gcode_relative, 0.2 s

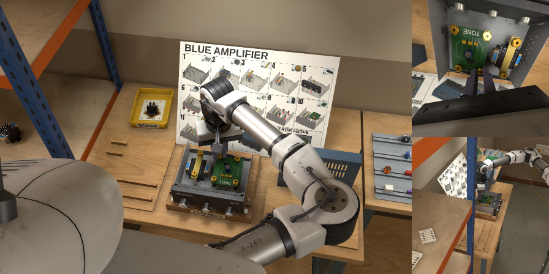R 718 -46 88, 1 0 -100, -39 92 0, 14. Base. Camera 75 -190 961, 61 17 -77, 21 -98 -4

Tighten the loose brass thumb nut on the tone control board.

G91 G1 X-0.8 Y-0.5 Z-0.1 A0.4 B0.1 C-25.4 S7.4
